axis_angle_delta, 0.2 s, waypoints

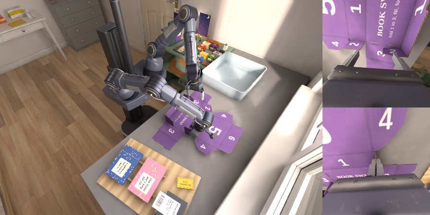R 590 -115 44, -26 0 -97, -2 -100 0, 2. L 464 132 103, 25 0 -97, -97 1 -25, 100. Base. Camera 773 -610 953, -41 47 -78, 79 61 -5

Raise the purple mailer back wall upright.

right position: -0.9 0.0 0.9; rotation: -0.03 -1.00 0.00 9.4; gripper: 0.1
left position: 0.0 0.1 -0.5; rotation: -0.10 -0.98 0.17 0.8; gripper: 10.2
base: 0.0 0.0 0.0
